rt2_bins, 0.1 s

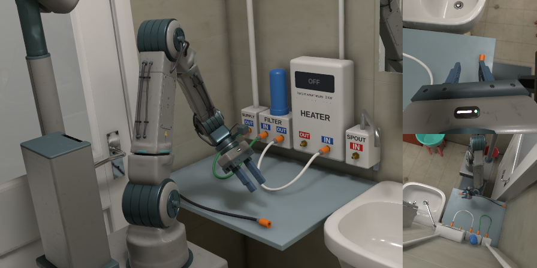R 429 10 927, 16 -61 -77, -97 -23 -1, 44. Camera -555 -928 1558, 61 72 -33, 74 -67 -10

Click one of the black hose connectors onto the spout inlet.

0 122 122 120 129 128 117 153
